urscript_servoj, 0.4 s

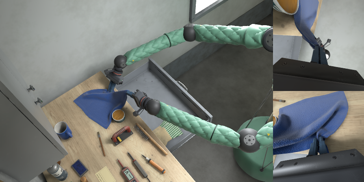R joints 36 65 -27 70 -97 53 -25, 878 -800 918, 66 14 -74, 21 -98 0, 7. L joints 72 -20 -80 48 -74 18 49, 828 -624 1039, 20 -95 -24, 5 -24 97, 2. Torso joints 706. Camera 1169 211 2376, -24 -51 -83, -81 58 -12
servoj([0.6250, 1.1296, -0.4799, 1.2183, -1.6856, 0.9219, -0.4363]) # right
rq_move(239) # right
servoj([1.2596, -0.3461, -1.3914, 0.8384, -1.2912, 0.3212, 0.8538]) # left
rq_move(249) # left
set_torso([0.706])

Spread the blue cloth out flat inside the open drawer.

servoj([0.6310, 1.1268, -0.4831, 1.2114, -1.6788, 0.9349, -0.4638]) # right
rq_move(237) # right
rq_move(255) # left
